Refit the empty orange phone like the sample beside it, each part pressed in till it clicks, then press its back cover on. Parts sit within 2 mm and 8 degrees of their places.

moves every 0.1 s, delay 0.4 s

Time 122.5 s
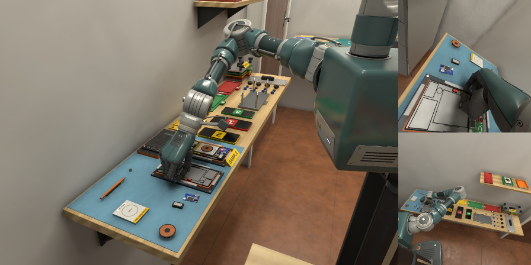C529 R484632415501600500438500422000t517537606i519557607m506543574r490540566l479539560e533548500

Rm500500497r500500497l501500497
Ri500495498m500500497r500500497l501501497
Rm500500497r500500497l501500497
Ri501495498m500500497r500500497l500500498
Rm500500497r500500497l500500498
Rm500500497r500501497l500500498
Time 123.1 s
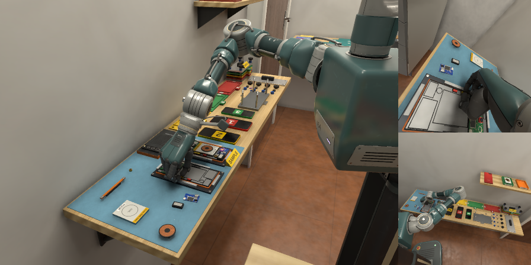C529 R484632415501600500438500422000t518538605i519557607m507544571r490540563l479539557e533548500

Ri501495498m500500497l500501498
Rm500500497r500501498
Rt500504498i500494497m500501498r499501498l500501499
Rm500501498l500501499
Ri501494497r499501499
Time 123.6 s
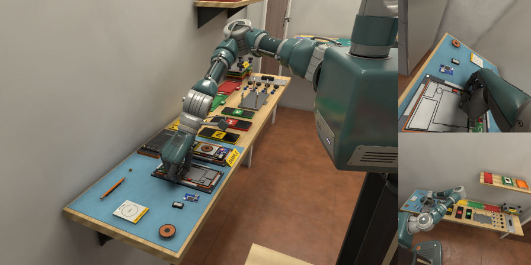C529 R484632415501600500438500422000t518538605i519556607m507544567r490540559l479540553e533548500

Rr500502499l500501499
hold
hold
hold
hold
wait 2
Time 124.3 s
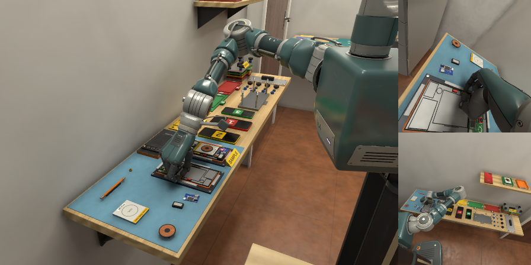C529 R485632415501600500438500422000t517538605i519556607m507545563r490543556l478542551e533548500

hold
hold
hold
hold
hold
hold
hold
hold
hold
Rt501504499
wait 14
Ri501493497
hold
R501500500501499500500
R501501500501492500500
R501501500500485500500e499499499
R502500499500487500500
R502500499
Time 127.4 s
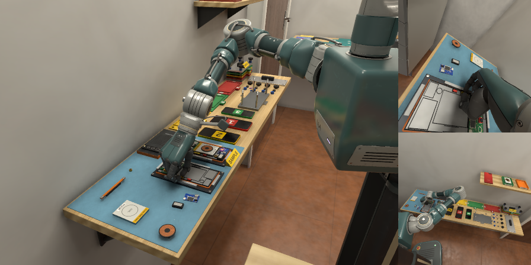C529 R485632415501600500438500422000t518538606i519556607m507545563r490543556l478542551e533548500

Rt500503498
hold
hold
R501500499
hold
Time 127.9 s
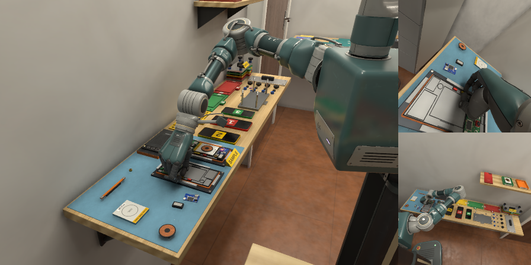C529 R485632415501600500451501413000t518538606i519556608m507545563r490543556l478542551e532547500

Ri501494496
hold
Rt500502499i501496498
Rt500501500i500499500
Rt500499500i500501500
